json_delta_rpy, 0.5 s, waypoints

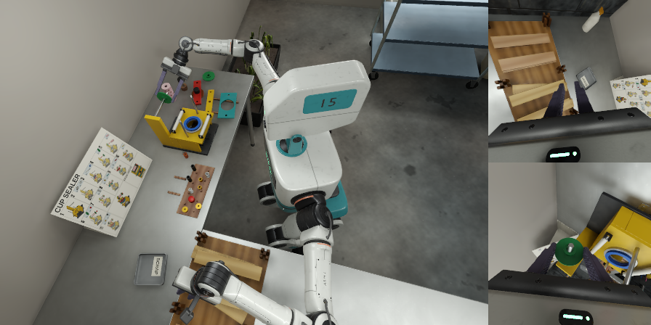R 548 -494 229, 61 50 -61, -79 36 -50, 68. L 484 379 307, 50 0 -86, 75 -50 44, 25. Base. Camera 231 449 1209, 1 -46 -89, -98 16 -9

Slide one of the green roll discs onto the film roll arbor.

{"right": {"position": {"x": 30.0, "y": 66.6, "z": 1.1}, "rotation": {"roll": 0.1, "pitch": -0.2, "yaw": 0.0}, "grip": 0.46}, "left": {"position": {"x": 0.0, "y": 0.2, "z": 0.0}}}
